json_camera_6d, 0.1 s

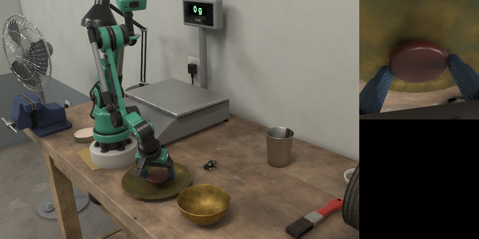R -57 145 1030, 15 66 74, -97 -5 24, 66. Camera 571, -5 -92 -40
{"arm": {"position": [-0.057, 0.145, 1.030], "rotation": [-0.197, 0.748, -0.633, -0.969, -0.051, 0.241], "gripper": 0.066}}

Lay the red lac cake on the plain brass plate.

{"arm": {"position": [-0.056, 0.154, 1.034], "rotation": [-0.197, 0.748, -0.634, -0.969, -0.052, 0.241], "gripper": 0.056}}
